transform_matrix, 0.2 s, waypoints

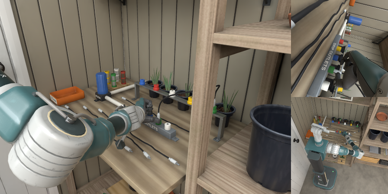R 600 -197 66, 90 -12 -43, 16 99 5, 17, tips 17 25 107, 17 69 107, 7 44 72, -10 41 63, -21 39 58. Base. Camera 113 -748 480, 57 71 -41, 78 -63 -2
matrix: -0.413 0.161 0.896 0.600 0.117 0.985 -0.123 -0.197 -0.903 0.055 -0.426 0.066; gripper: 0.017; thumb: 0.017 0.025 0.107; index: 0.017 0.069 0.107; middle: 0.007 0.044 0.072; ring: -0.010 0.041 0.063; little: -0.021 0.039 0.058
base: 0.000 0.000 0.000

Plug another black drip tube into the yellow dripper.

matrix: -0.480 0.173 0.860 0.580 0.115 0.984 -0.134 -0.192 -0.870 0.035 -0.492 0.079; gripper: 0.015; index: 0.017 0.068 0.108; middle: 0.007 0.044 0.074; ring: -0.010 0.041 0.065; little: -0.021 0.039 0.060
base: 0.000 0.000 0.001
